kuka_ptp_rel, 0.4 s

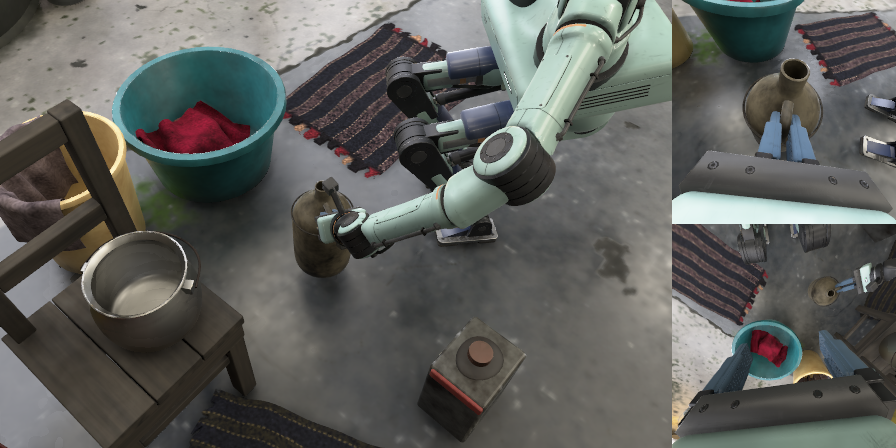R joints -42 21 -14 88 -21 71 33, 372 -36 714, 0 0 -100, 0 100 0, 94. L joints 59 81 49 74 -20 37 65, 360 230 266, 21 -71 -67, -96 -27 -2, 14. Torso joints 23. Camera 391 966 1218, -4 -60 -80, -100 5 1

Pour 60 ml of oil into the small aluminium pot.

L: PTP_REL {A1 9.35, A2 -12.02, A3 0.41, A4 12.47, A5 -0.48, A6 -11.03, A7 3.59}
L: GRIP(0.0)
